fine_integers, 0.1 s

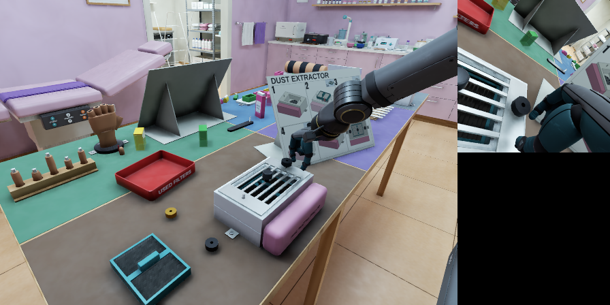R 514 -21 102, 0 0 -100, 90 -43 0, 18, tips 13 18 104, 13 60 105, 5 36 63. Base. Camera 254 506 428, 61 -63 -47, -71 -70 2
51368,-2103,10220,26533,16760,28,1771,1264,1812,10414,1261,6041,10488,534,3643,6266,0,0,0

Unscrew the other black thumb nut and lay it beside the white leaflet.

51930,-1194,10101,26541,16764,18,1795,1240,1828,10424,1272,5998,10510,531,3644,6277,-1,9,2
